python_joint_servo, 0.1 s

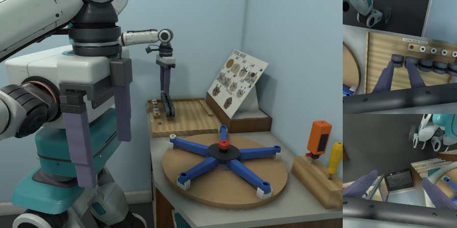R joints 149 70 -108 116 -54 115 -129, 300 -331 1122, 0 0 -100, 0 100 0, 128. L joints 76 126 -67 121 105 -97 35, 183 528 964, -2 -3 -100, -61 79 -1, 35. Torso joints 316. Base. Camera 481 -667 1350, -20 90 -39, 98 22 0
right.servo_j([2.599, 1.226, -1.877, 2.020, -0.947, 2.010, -2.256])
right.gripper.move(0.128)
left.servo_j([1.328, 2.191, -1.170, 2.108, 1.827, -1.693, 0.613])
left.gripper.move(0.035)
torso.move(0.316)
base.move(0.000, 0.000, 0.000)

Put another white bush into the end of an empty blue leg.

right.servo_j([2.599, 1.226, -1.876, 2.021, -0.947, 2.010, -2.256])
left.servo_j([1.364, 2.306, -1.252, 2.035, 1.777, -1.660, 0.552])
